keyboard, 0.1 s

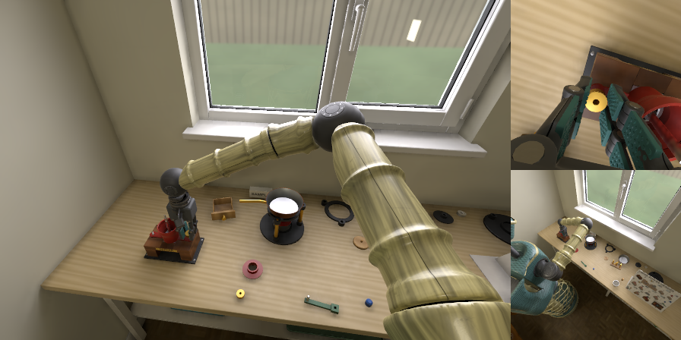R -242 671 543, 0 100 1, -99 0 13, 22. Base. Camera 786, 0 59 81, 100 0 0

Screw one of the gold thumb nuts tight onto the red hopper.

> f3 s1 x6
